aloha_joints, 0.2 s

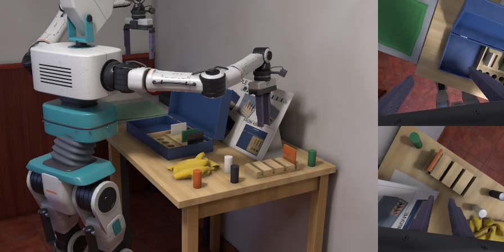R joints 87 76 -75 73 -101 103 -89, 427 -599 170, -4 -10 -99, -99 10 3, 34. L joints 131 11 -113 63 -49 97 -133, 503 74 358, 0 0 -100, 0 -100 0, 128. Torso joints 396. Base. Camera -1256 -1378 744, 79 53 -31, 56 -83 0
[2.279, 0.185, -1.968, 1.098, -0.853, 1.698, -2.325, 1.00, 1.510, 1.323, -1.302, 1.278, -1.755, 1.801, -1.546, 0.27, 0.396, 0.000, 0.000, 0.000]

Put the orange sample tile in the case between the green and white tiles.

[2.279, 0.185, -1.968, 1.098, -0.853, 1.698, -2.324, 1.00, 1.524, 1.267, -1.298, 1.082, -1.818, 1.785, -1.526, 0.27, 0.396, 0.000, 0.000, 0.000]
